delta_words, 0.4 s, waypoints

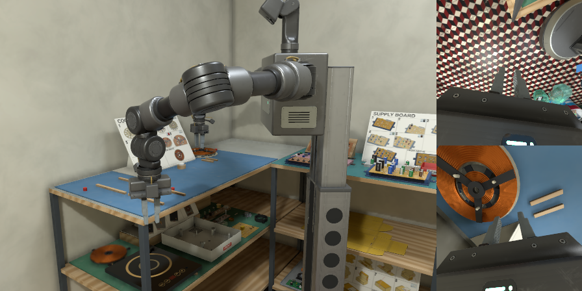R -111 394 1945, -1 100 0, 69 1 -72, 36. L -192 398 919, 0 100 0, 94 0 34, 20. Base. Camera 1312, 0 20 98, 100 1 0

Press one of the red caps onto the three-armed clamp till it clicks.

R right 15 up 2 near 112 tipaway 1 ccw 36 tipright 1 L left 1 B500500500
